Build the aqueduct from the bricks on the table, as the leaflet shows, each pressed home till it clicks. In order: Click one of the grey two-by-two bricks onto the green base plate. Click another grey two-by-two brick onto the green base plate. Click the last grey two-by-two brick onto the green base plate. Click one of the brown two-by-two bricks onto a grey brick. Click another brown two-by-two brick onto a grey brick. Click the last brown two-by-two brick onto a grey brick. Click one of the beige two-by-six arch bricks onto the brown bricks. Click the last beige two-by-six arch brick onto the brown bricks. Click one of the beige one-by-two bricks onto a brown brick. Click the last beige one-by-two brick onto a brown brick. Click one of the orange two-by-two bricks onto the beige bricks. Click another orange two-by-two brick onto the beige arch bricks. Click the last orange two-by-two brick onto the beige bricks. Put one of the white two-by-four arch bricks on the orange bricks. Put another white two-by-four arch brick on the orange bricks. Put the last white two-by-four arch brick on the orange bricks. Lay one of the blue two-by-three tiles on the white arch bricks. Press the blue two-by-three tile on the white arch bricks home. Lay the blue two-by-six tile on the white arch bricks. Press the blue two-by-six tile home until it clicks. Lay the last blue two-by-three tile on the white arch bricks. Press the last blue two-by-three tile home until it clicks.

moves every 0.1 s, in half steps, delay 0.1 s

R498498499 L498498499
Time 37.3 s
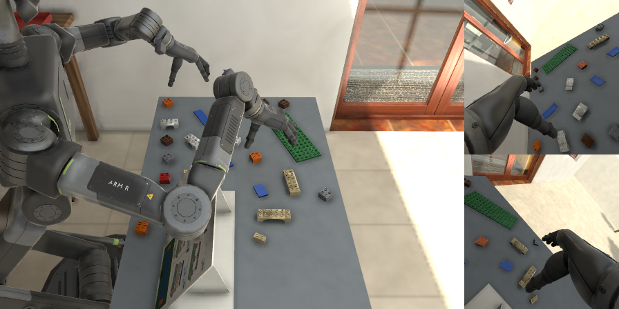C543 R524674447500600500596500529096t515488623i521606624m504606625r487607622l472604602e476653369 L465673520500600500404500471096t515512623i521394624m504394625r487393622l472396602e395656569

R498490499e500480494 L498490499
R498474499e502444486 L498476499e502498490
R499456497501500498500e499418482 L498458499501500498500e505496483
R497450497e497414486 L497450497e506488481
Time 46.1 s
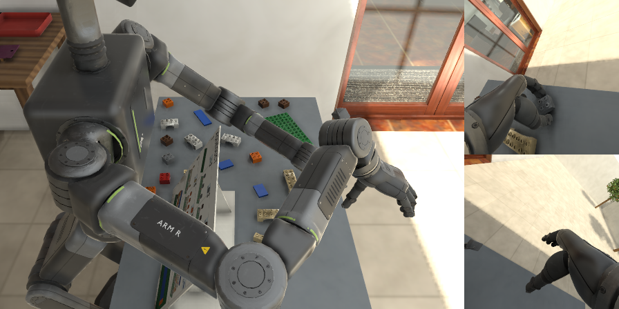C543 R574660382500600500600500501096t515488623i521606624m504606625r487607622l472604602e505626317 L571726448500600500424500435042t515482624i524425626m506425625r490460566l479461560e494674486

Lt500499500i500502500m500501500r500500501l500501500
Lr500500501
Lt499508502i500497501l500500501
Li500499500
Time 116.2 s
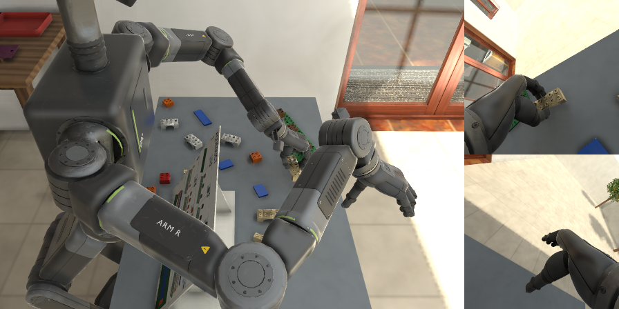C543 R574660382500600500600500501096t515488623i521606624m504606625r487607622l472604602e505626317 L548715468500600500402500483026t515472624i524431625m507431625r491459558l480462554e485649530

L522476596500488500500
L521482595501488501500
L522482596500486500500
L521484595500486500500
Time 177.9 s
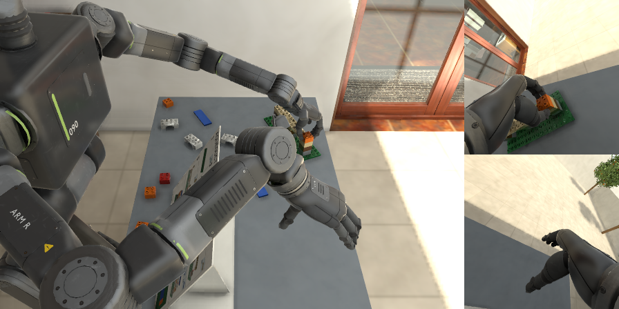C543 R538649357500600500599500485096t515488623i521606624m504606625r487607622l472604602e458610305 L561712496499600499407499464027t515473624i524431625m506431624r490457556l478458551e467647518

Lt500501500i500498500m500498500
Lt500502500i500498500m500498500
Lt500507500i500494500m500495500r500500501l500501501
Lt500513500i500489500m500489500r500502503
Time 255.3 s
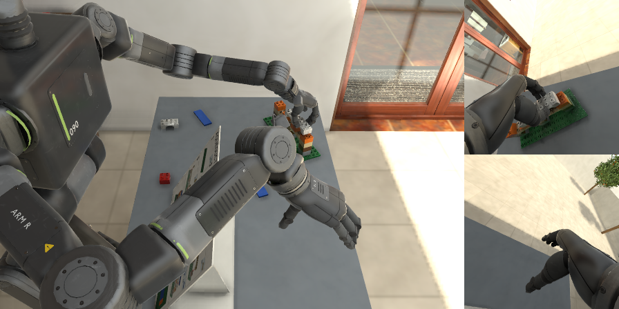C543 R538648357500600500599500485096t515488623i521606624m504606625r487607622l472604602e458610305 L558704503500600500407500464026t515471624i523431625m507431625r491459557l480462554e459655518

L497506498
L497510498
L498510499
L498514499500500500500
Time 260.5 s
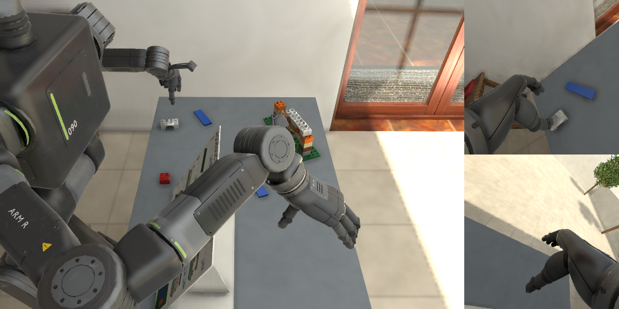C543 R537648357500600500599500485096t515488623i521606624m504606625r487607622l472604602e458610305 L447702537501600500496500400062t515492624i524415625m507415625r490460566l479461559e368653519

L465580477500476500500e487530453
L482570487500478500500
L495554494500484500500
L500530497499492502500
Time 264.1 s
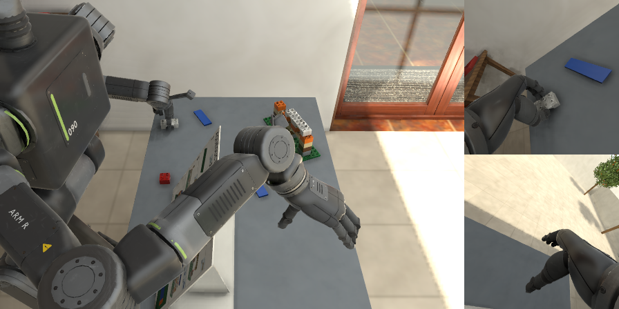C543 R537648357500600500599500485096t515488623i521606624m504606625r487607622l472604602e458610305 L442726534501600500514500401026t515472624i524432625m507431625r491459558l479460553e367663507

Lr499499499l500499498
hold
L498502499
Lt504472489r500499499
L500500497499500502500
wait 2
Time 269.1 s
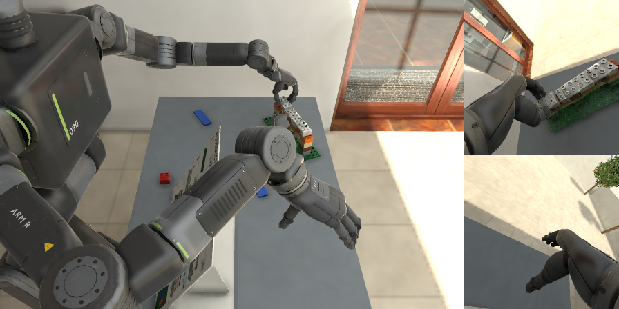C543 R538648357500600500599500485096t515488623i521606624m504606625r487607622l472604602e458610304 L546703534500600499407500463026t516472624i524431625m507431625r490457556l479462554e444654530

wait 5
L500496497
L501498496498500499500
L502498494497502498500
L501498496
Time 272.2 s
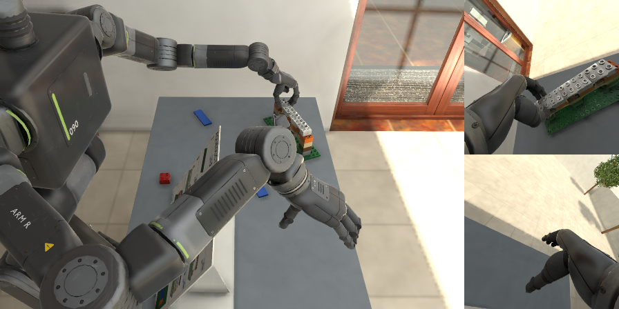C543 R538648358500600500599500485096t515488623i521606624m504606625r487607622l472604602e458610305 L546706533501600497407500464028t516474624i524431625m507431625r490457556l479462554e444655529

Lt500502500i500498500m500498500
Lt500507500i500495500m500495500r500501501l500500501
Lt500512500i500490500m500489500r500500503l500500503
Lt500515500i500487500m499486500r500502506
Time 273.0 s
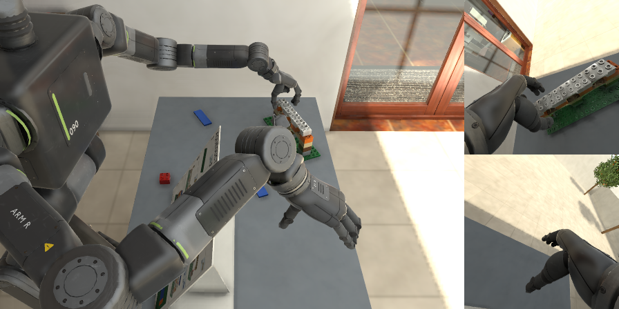C543 R538648357500600500599500485096t515488623i521606624m504606625r487607622l472604602e458610304 L546705533501600497407500464061t515491624i524415626m506415625r490459562l479462557e444655529

L498468499r500500502l501499501
L498454499
L497452500r500499502l500499501
L498462499l500500501
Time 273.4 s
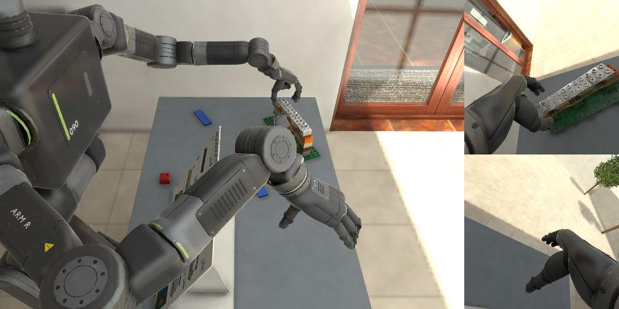C543 R538648357500600500599500485096t515488623i521606624m504606625r487607622l472604602e458610305 L546699533501600497407500464062t515492624i524415626m506415625r490460565l479461558e444653531

Ll500500501
hold
hold
Lt500500501
Lt500502501i499496501m500506499
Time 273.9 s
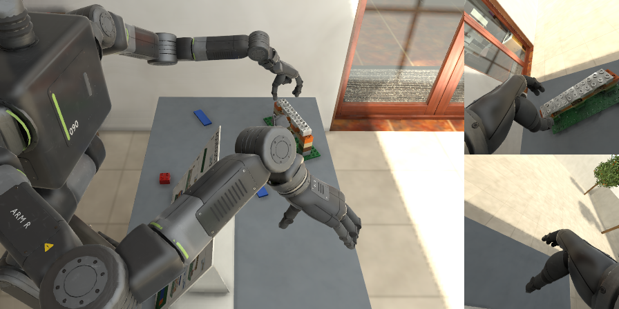C543 R538648357500600500599500485096t515488623i521606624m504606625r487607622l472604602e458610305 L546696533501600497407500464062t515492624i524415626m506415625r490459566l479461559e444652531

Lt500509501i496489501m499525488
Lt500515500i494484499m499536469
Lt500516498i494486497m500531455
Lt500511498i495491498m501515465
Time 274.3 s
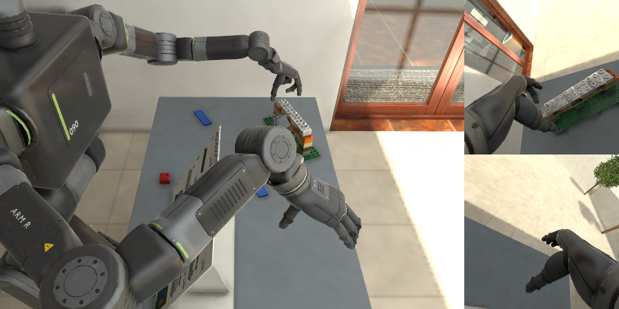C543 R538648357500600500599500485096t515488623i521606624m504606625r487607622l472604602e458610305 L546696533501600497407500464066t515505625i519400626m505448602r490459566l479461559e444652531

hold
Lm501501494
hold
Lm500500499
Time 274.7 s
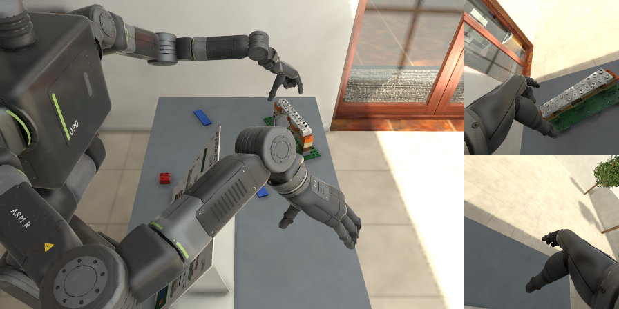C543 R538648357500600500599500485096t515488623i521606624m504606625r487607622l472604602e458610305 L546696533501600497407500464072t515512623i516394623m506456575r490459566l479461559e444652531

L495496496500504500500t500497501i499509502
L480494483500522500500t500492502i500515502
L463494466501540498500t500489501i500517496e465478531
L444504447501550498500t500488500i500512491
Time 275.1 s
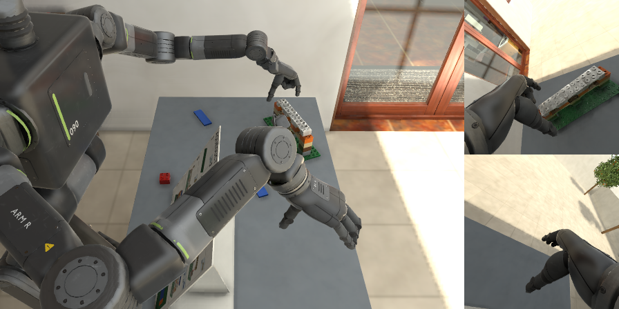C543 R538648357500600500599500485096t515488623i521606624m504606625r487607622l472604602e458610304 L544696531501600497403500474060t515507625i515407625m506456574r490459566l479461559e442651532

L431518435502552501500t500491498i500511484
L427526430502552501500t500491493i500506491
L427526430500552500500t500488485i500504492
L427530430500552500500t501489485i501502497
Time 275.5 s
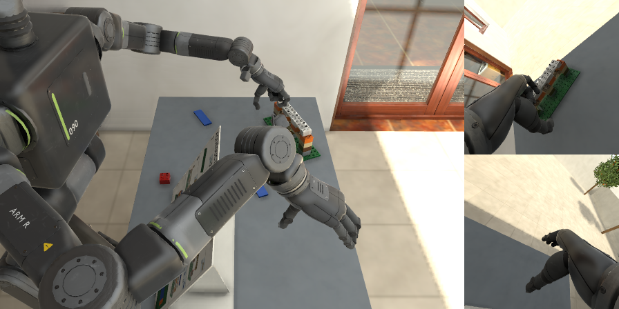C543 R537648357500600500599500485096t515488623i521606624m504606625r487607622l472604602e458610304 L528701515500600499401500516036t516490617i515421610m506456574r490459566l479461559e429646540

L427530430500552500500t500493496i501503497r500500499
L427532430500552500500t499495504i501509497m500500497r500500497l500499498
L427532430499552502500t500500498i500500499m500500499r500501500l500500501
L425534429499552502500t499498497i500502500r499500500l500499500
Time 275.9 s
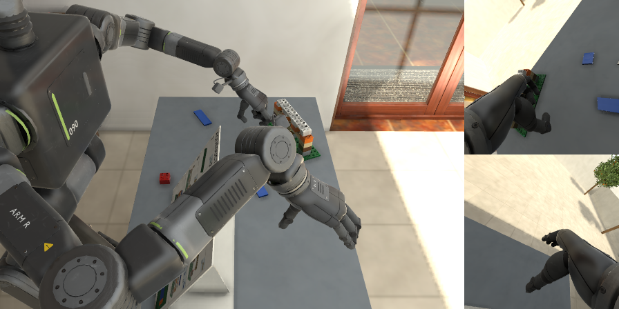C543 R538648357500600500599500485096t515488623i521606624m504606625r487607622l472604602e458610305 L515707503500600499412500547026t515483614i517427606m506456573r490459565l479461558e424643542

L429534431500552500500t500502495i499495501m500500502r500500501l500500501
L430536433500552500500t500501497
L431540435500550500500
L447546450500544500500
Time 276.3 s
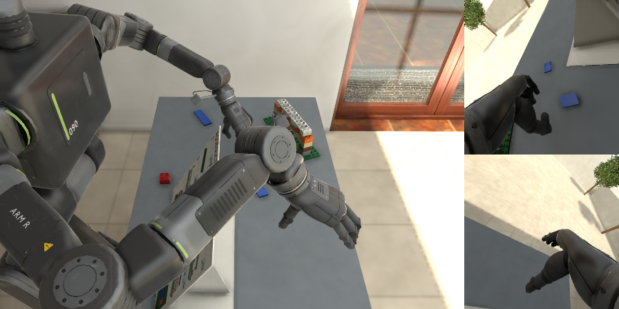C543 R538648357500600500599500485096t515488623i521606624m504606625r487607622l472604602e458610305 L499716487500600500439500580029t516483607i516423607m506456574r490460566l478461559e422644542

L463550466500534500500
L481544482500520500500
L493534493
L498518499
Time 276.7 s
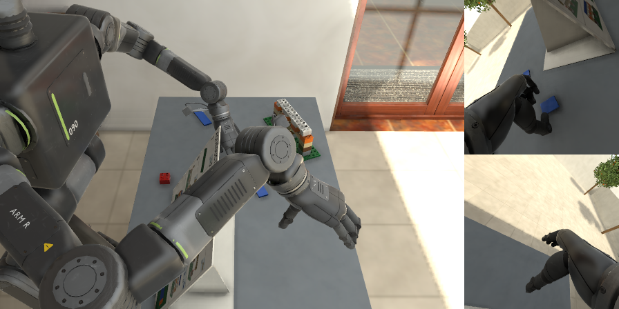C543 R538648357500600500599500485096t515488623i521606624m504606625r487607622l472604602e458610305 L494725482500600500454500589029t516483607i516422607m506456575r490460566l478461559e422649540

L500506500
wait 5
L500498500
hold
hold
hold
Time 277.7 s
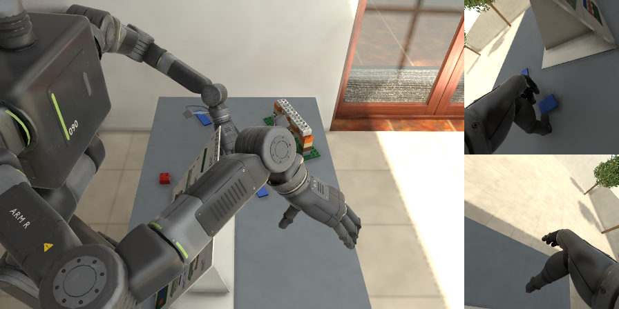C543 R538648357500600500599500485096t515488623i521606624m504606625r487607622l472604602e458610305 L494727482500600500453500588029t516483607i516422607m506456575r490460566l478461559e422651538

L498512499
L498524499
L498526499
L498522499
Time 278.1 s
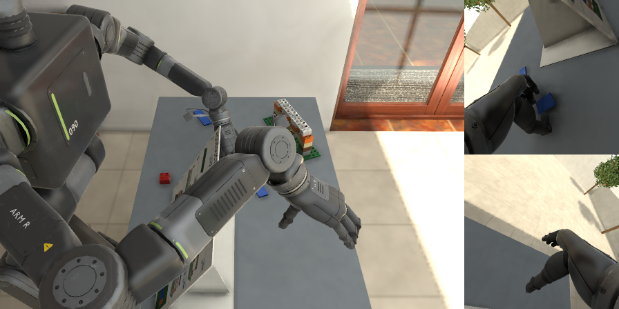C543 R537648357500600500599500485096t515488623i521606624m504606625r487607622l472604602e458610305 L494730482500600500453500588029t516483607i516422607m506456575r490460566l478461559e422652537

L498514499
L498506499
L498504499
hold
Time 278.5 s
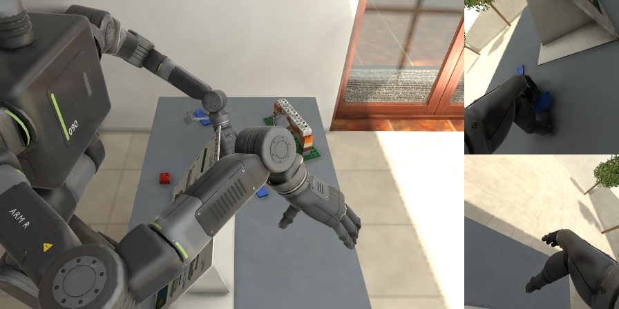C543 R537648357500600500599500485096t515488623i521606624m504606625r487607622l472604602e458610305 L494733482500600500453500588029t516483607i516422607m506456575r490460566l478461559e422654536

hold
Lt500496500i500502501
Lt501491500i501508501
Lt502488500i502512501
Lt501493500i501506501
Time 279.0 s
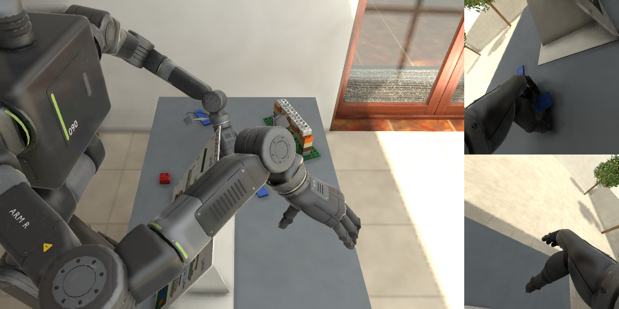C543 R537648357500600500599500485096t515488623i521606624m504606625r487607622l472604602e458610305 L495733482500600500453500588018t517476607i517429607m506456575r490460566l478461559e422654536

Lt500497498i500504498m500500498r500500499l500500499
Lt500492496i501508496m500500497r500500497l501500497
Lt501487494i502513493m500500497
Li502512495m500500497r500500497l501499497
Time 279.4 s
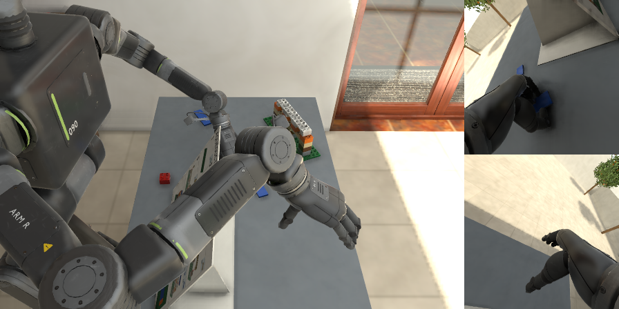C543 R537648357500600500599500485096t515488623i521606624m504606625r487607622l472604602e458610305 L495733482500600499453500588015t517474606i517431606m506456572r491460564l479461557e422655536

Lt502484494i503516494m500500497r500500497
Lm500500497l500500498
Lm500500497r499500497l500500498
Lm500500497l500500498
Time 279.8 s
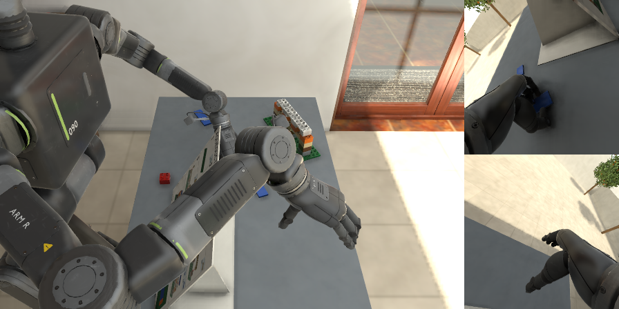C543 R537648357500600500599500485096t515488623i521606624m504606625r487607622l472604602e458610305 L495733482500600500453500588015t517474606i518431607m506456568r490460560l479460554e422655536

Lm500500497r500499497l500499498
hold
Lm500500497r500499498l500499498
hold
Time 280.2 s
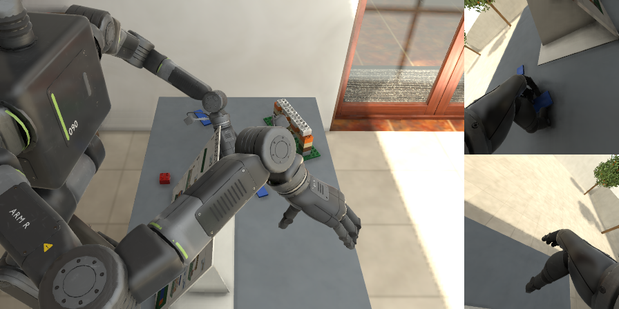C543 R537648357500600500599500485096t515488623i521606624m504606625r487607622l472604602e458610305 L495733482500600500453500588015t517474606i518431607m506456565r490459557l479459552e422654536

hold
L497472500m500499499r500499499
L497440500500498500500
L500408500501488498500
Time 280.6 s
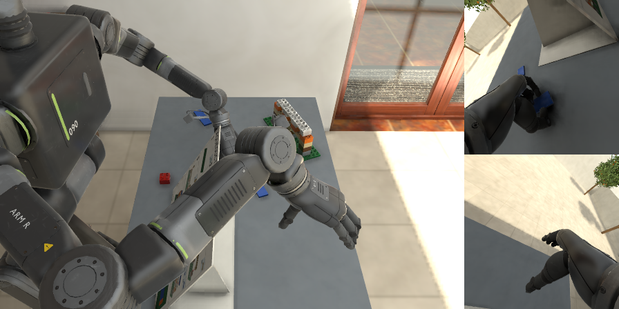C543 R538648357500600500599500485096t515488623i521606624m504606625r487607622l472604602e458610305 L495727482500600500453500588015t517474607i518432607m506455563r490458556l478459551e422651538

L503394500500474500500e493438537
L518390503500460500500e493444530
L534396507500452500500e499460519
L556412515500448500500e509490504
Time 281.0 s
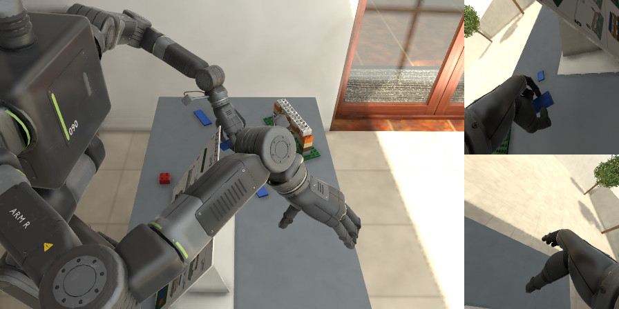C543 R537648357500600500599500485096t515488623i521606624m504606625r487607622l472604602e458610305 L497708483500600500435500576015t518474607i518432607m506455563r490458556l478459551e421641544

L577428523500446500500
L592448527500446500500
L601464528500446500500
L602478529500446500500
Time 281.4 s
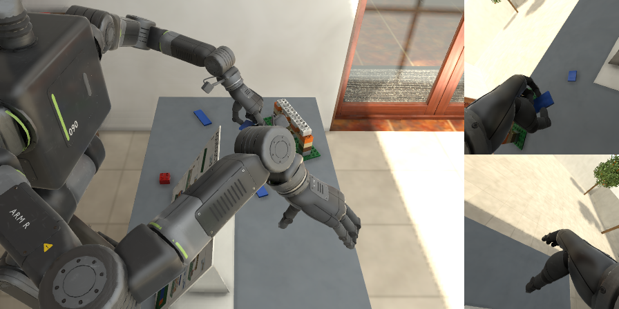C543 R537648357500600500599500485096t515488623i521606624m504606625r487607622l472604602e458610305 L514695489500600500411500546015t518474607i518432607m506455563r490458556l478459551e425643542

L607484530500446500500
L607492530500446500500
L604498530501448498500
L604506530501448498500
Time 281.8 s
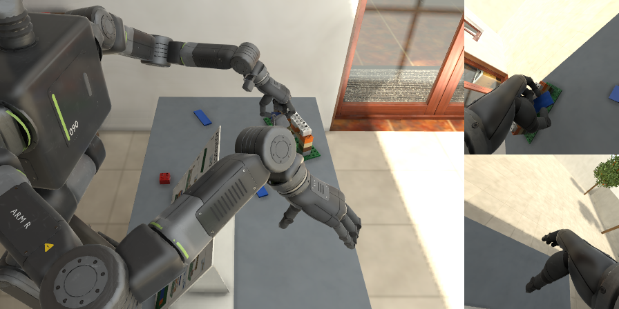C543 R538648357500600500599500485096t515488623i521606624m504606625r487607622l472604602e458610305 L537692496499600499400499508015t518474607i518432607m506455563r490458556l478459551e440654532

L599516530501446498500
L578534522503450500500
L556550515503456500500
L527552507502472497500
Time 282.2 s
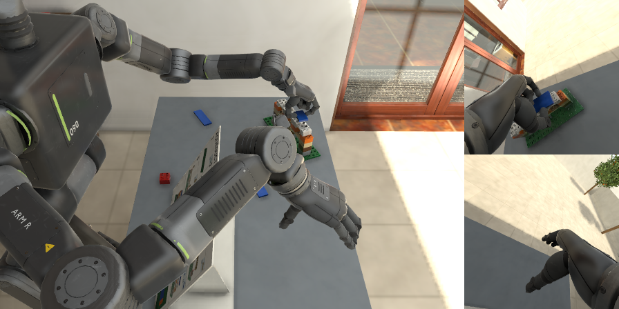C543 R538648357500600500599500485096t515488623i521606624m504606625r487607622l472604602e458610305 L556698502499600499404499471015t518474607i518432607m506455563r490458556l478459551e456659517

L507542500
L496526499
hold
hold
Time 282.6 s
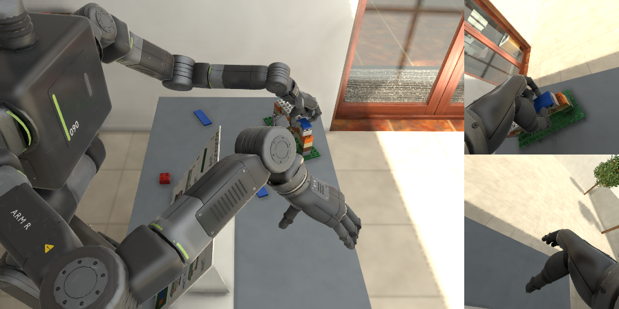C543 R537648357500600500599500485096t515488623i521606624m504606625r487607622l472604602e458610304 L558705503500600500407500463015t518474607i518432607m506455563r490458556l478459551e458662512

hold
hold
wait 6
L498498499497500500500
L501498498496500499500
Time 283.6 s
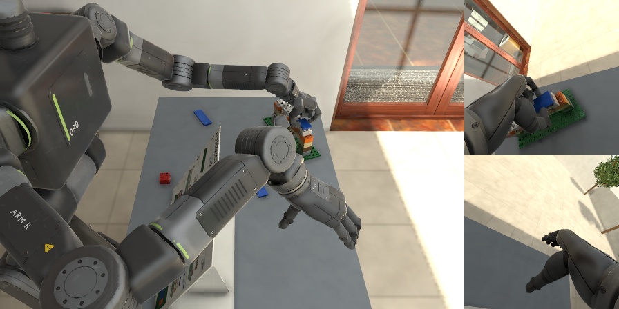C543 R538648357500600500599500485096t515488623i521606624m504606625r487607622l472604602e458610305 L558705502500600500407500463015t518474607i518432607m506455563r490458556l478459551e458662512

L501500498
L498504499
L496506499
hold
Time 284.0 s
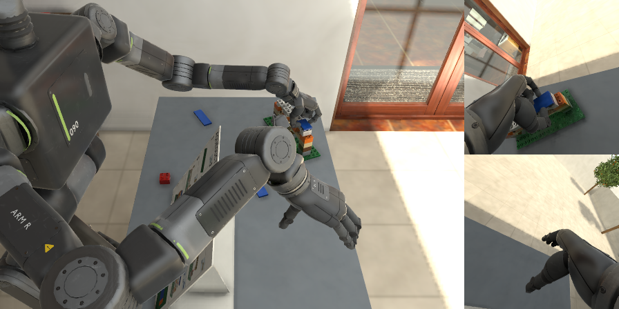C543 R538648357500600500599500485096t515488623i521606624m504606625r487607622l472604602e458610305 L559706502501600498407500463015t518474607i518432607m506455563r490458556l478459551e458662511

L498500499
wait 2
Lt500491497i501508497
Lt500501500i500501500
Li500499500
Lt500502500i500498500
Lt500502500i500497500
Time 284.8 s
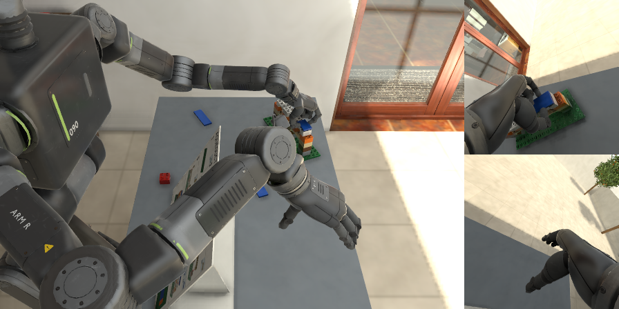C543 R538648357500600500599500485096t515488623i521606624m504606625r487607622l472604602e458610305 L559707502501600498407500463017t518475607i518431607m506455563r490458556l478459551e458662511

Lt500503501i500497500
Lt499505500i499496500m500501504r500500503l500500502
Lm500501506r500501503l500501503
Lm500500506r500502507l501502506
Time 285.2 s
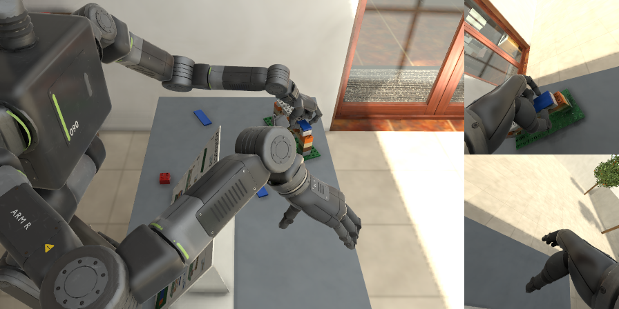C543 R538648357500600500599500485096t515488623i521606624m504606625r487607622l472604602e458610305 L559707502501600498407500463023t517479607i517427607m506456565r490458558l478459552e458662511

Lm500500506
Lm500500506r500500504l500500503
Lr500500502l500500502
Lr500500502l500500502
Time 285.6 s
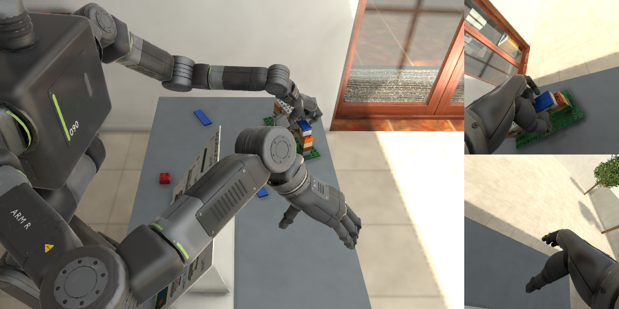C543 R538648357500600500599500485096t515488623i521606624m504606625r487607622l472604602e458610305 L559707502501600498407500463025t517481607i517426607m506456573r490460564l479460557e458662511

Lr500500502
L498492499
L498482499
L498478499
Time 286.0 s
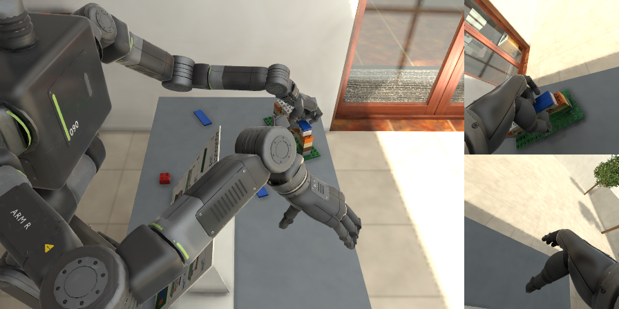C543 R538648357500600500599500485096t515488623i521606624m504606625r487607622l472604602e458610304 L559706502501600498407500463025t517481607i517426607m506456574r490460566l479461559e458662511

hold
L497494500
hold
hold
L492500497504498495500t500495500i500505500
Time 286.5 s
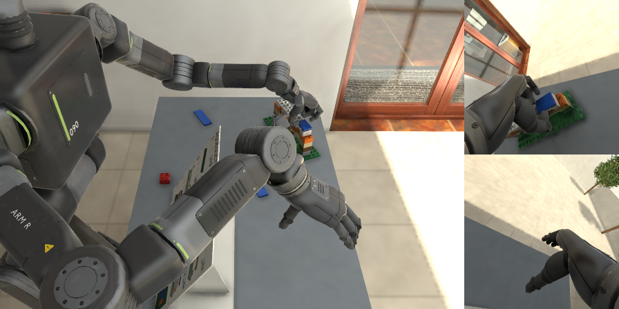C543 R538648357500600500599500485096t515488623i521606624m504606625r487607622l472604602e458610304 L559704502501600498407500463025t517481607i517426607m506456574r490460566l479461559e458661512

L489500495509498491500t501489500i501511501
Lt501489500i501512501
L497498498t501492500i502511500
Lt500495499i501506499
